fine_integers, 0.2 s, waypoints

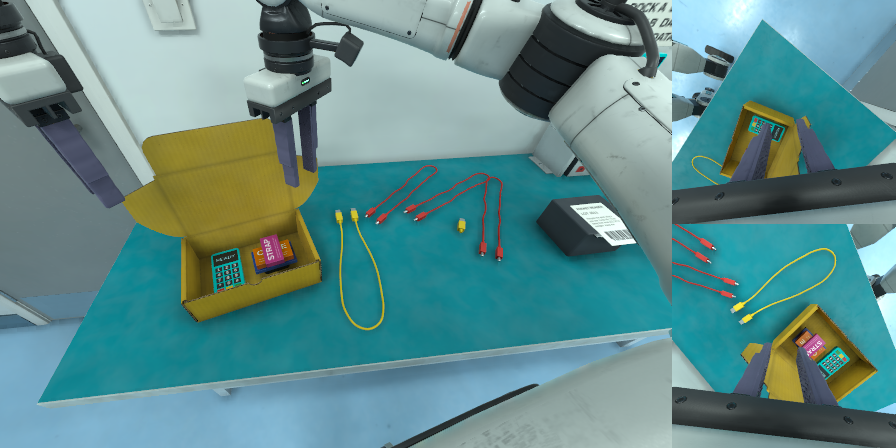R 542 -107 202, 0 0 -100, -61 79 0, 40. L 539 174 242, -1 0 -100, 85 53 -1, 40. Base. Head -20 46. Camera 146 -28 484, 65 -24 -72, -34 -94 0
54163,-10713,20226,-10100,29712,18,3993,53902,17412,24162,-15177,-27404,158,3958,0,0,0,-3495,8037

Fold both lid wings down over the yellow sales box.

54963,-13061,22296,-13275,28437,24,3993,56361,16041,24222,-18217,-25561,-14,3958,-15,4,-4,-3492,8036
